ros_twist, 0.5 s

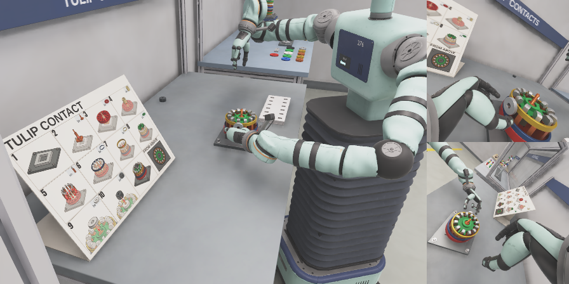R 438 -151 230, 0 0 -100, 78 63 0, 27, tips 13 12 105, 13 66 105, 5 36 62. L 492 51 75, -34 -87 -35, -93 36 1, 29, tips 13 -11 104, 13 -68 105, 5 -37 62. Base. Camera 749 912 563, -17 -84 -51, -98 20 1

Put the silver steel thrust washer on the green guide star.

right_twist: {linear: {x: 0.000, y: 0.000, z: 0.000}, angular: {x: 0.00, y: 0.00, z: 0.00}}
right_gripper: {position: 0.027}
right_thumb: {thumb_x: 0.000, thumb_y: 0.000, thumb_z: 0.000}
right_index: {index_x: 0.000, index_y: 0.000, index_z: 0.000}
right_middle: {middle_x: 0.000, middle_y: 0.000, middle_z: 0.000}
left_twist: {linear: {x: -0.011, y: -0.031, z: 0.001}, angular: {x: -0.02, y: 0.00, z: 0.03}}
left_gripper: {position: 0.021}
left_thumb: {thumb_x: 0.000, thumb_y: -0.007, thumb_z: 0.000}
left_index: {index_x: 0.000, index_y: 0.006, index_z: 0.000}
left_middle: {middle_x: 0.000, middle_y: 0.000, middle_z: -0.002}
cmd_vel: {linear: {x: 0.000, y: 0.000}, angular: {z: 0.000}}
